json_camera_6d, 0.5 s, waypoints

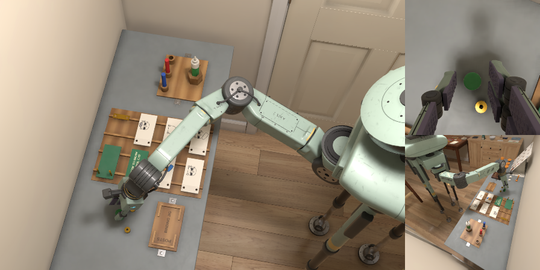R -259 226 1556, -43 48 77, -21 -88 43, 38. Base. Camera 1579, 2 -44 -90
{"arm": {"position": [-0.259, 0.226, 1.556], "rotation": [-0.879, -0.020, -0.476, -0.211, -0.879, 0.427], "gripper": 0.038}, "base": [0.000, 0.000, 0.000]}

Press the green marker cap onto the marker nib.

{"arm": {"position": [-0.259, 0.238, 1.580], "rotation": [-0.880, -0.021, -0.475, -0.210, -0.879, 0.428], "gripper": 0.038}, "base": [0.000, 0.000, 0.000]}
